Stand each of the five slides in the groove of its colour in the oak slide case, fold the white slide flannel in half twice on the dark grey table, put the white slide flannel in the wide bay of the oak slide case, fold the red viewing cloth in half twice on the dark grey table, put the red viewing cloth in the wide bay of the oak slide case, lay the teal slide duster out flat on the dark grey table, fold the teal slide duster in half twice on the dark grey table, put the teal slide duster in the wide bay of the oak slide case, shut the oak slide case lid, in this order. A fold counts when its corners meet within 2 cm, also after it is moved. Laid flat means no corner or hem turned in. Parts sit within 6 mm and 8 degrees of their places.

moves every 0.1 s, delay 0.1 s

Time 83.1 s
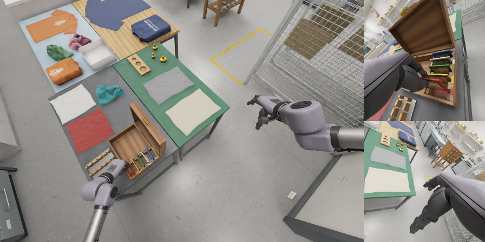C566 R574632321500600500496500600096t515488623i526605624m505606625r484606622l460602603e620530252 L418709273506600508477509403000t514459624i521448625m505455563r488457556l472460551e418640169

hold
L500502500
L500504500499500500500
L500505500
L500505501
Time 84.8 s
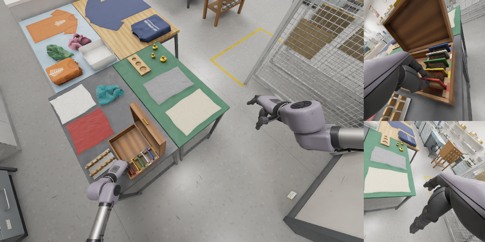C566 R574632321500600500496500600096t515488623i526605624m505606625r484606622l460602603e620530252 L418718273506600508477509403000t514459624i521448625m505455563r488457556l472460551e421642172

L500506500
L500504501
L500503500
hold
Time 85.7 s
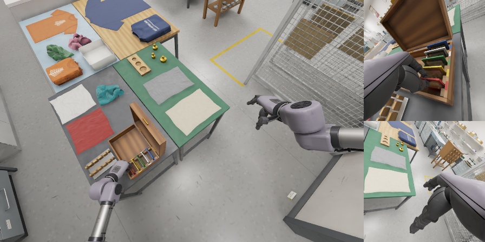C566 R574632321500600500496500600096t515488623i526605624m505606625r484606622l460602603e620530252 L418721273506600508477509403000t514459624i521447625m505455563r488457556l472460551e422643173

hold
Lt501500500i500499500
Lt501501500
Lt501505499i500496499m500500501
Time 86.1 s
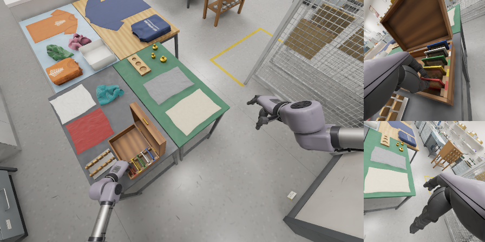C566 R574632321500600500496500600096t515488623i526605624m505606625r484606622l460602603e620530252 L418721273506600508477509403000t514461625i521445626m505455563r488457556l472460551e422643173

Lt501509499i501492499m500501505r500502505l500502504
Lt501507500m500500506r500501505l500501504
Li500496501m500500506r500501505l500501504
Lm500500506r500501505l500501504
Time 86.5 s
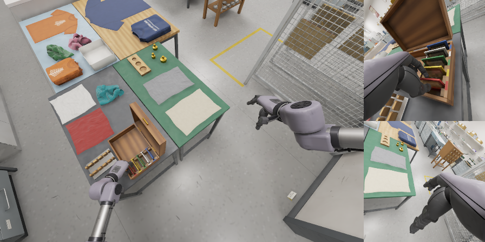C566 R574632321500600500496500600096t515488623i526605624m505606625r484606622l460602603e620530252 L418721273506600508477509403007t515469624i522438625m505456568r488459560l473461554e422643173

Li500501500r500501505l500501504
Lm500500503l500501503
hold
hold
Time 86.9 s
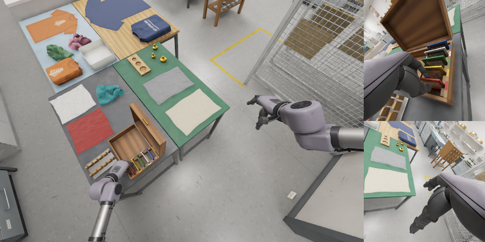C566 R574632321500600500496500600096t515488623i526605624m505606625r484606622l460602603e620530252 L418721273506600508477509403007t515470624i522438625m505456574r489460566l473462559e422643173

hold
L500495500
L500490500
L499484500
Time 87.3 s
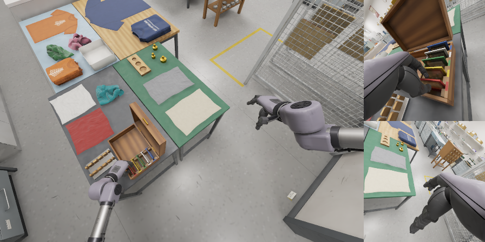C566 R574632321500600500496500600096t515488623i526605624m505606625r484606622l460602603e620530252 L418719273506600508477509403007t515470624i522438625m505456574r489460566l473462559e421643173

L500479501500500499500
L500476502
L501474503499499499500
L501471506498499499500
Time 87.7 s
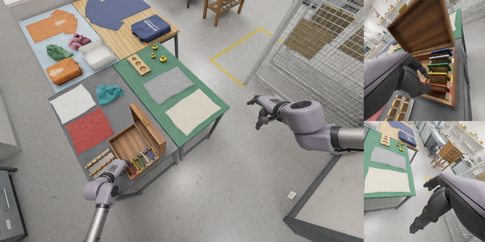C566 R574632321500600500496500600096t515488623i526605624m505606625r484606622l460602603e620530252 L418710273506600507478509403007t515470624i522438625m505456574r489460566l473462559e418641170

L502468508498499499500
L502465511498498499500
L504463513498498498500
L505463516498498498500
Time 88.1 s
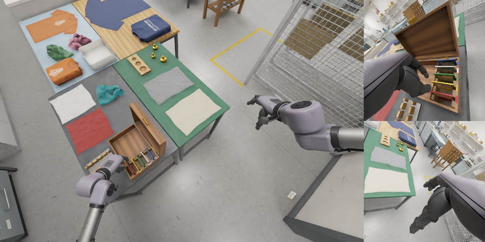C566 R574632321500600500496500600096t515488623i526605624m505606625r484606622l460602603e620530252 L419696277508600505480506402007t515470624i522438625m505456574r489460566l473462559e414640171

L505462519498498498500
L507462522498498498500
L508463524498499498500
L509465526498499499500
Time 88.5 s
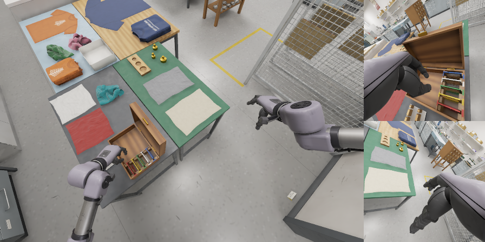C566 R574632321500600500496500600096t515488623i526605624m505606625r484606622l460602603e620530252 L422680285511599502483504402007t515470624i522438625m505456574r489460566l473462559e411642178

L509467527498498499500
L509471527498498498500
L509475526498499498500
L508478524498499499500
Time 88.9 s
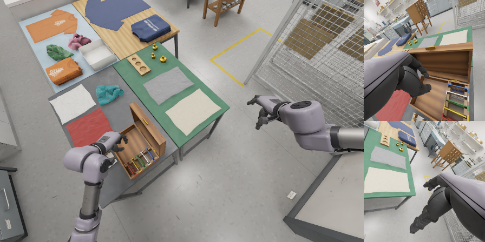C566 R574632321500600500496500600096t515488623i526605624m505606625r484606622l460602603e620530252 L426666297513599499486501401007t515470624i522438625m505456574r489460566l473462559e416647195

L507482520
L504490512
L502497504
hold
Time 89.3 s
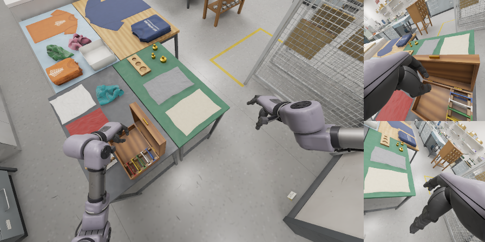C566 R574632321500600500496500600096t515488623i526605624m505606625r484606622l460602603e620530252 L428660304514599498486500401007t515470624i522438625m505456574r489460566l473462559e423649209

hold
hold
B503499503
B509496510
B516493517
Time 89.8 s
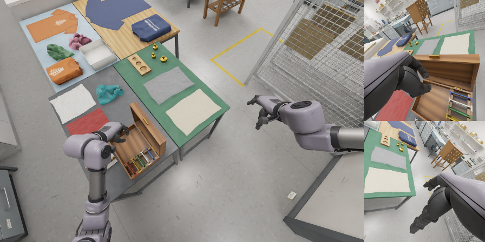C566 R574632321500600500495500600096t515488623i526605624m505606625r484606622l460602603e620530253 L428660304514599498487500401007t515470624i522438625m505456574r489460566l473462559e423649209

B522491524
B528489531
B534487537
B540485543
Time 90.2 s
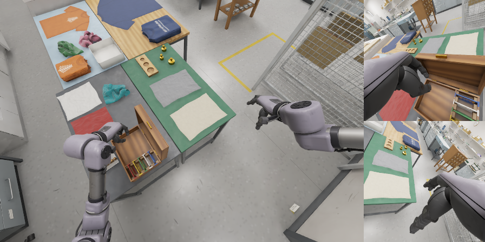C566 R575633321500600500495500600096t515488623i526605624m505606625r484606622l460602603e622531249 L429661303514599498487500401007t515470624i522438625m505456574r489460566l473462559e424650208

B544484548
B549482553
B554480559
B558479563
